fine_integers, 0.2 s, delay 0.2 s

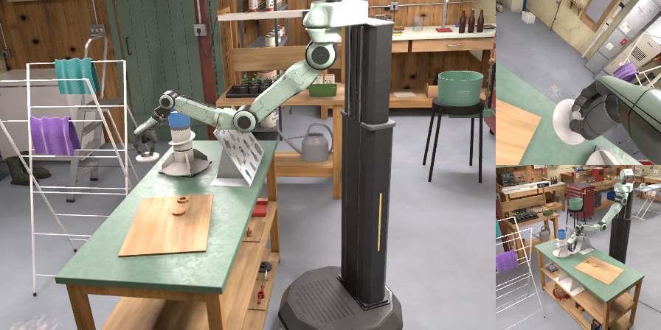R 760 -354 208, 0 0 -100, 89 -45 0, 15, tips 20 40 148, 31 75 150, 9 74 150, -13 51 68. Base. Camera 888 1737 982, -25 -89 -39, -95 30 -7
75976,-35402,20808,26737,16465,18,1549,2002,3976,14817,3071,7482,14974,850,7389,14960,-1347,5146,6774,0,0,0

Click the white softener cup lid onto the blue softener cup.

72691,-43256,28623,27692,14857,-23,68,2389,7459,13320,2793,5731,14343,731,5826,14244,-1344,5096,6782,-5,0,-3
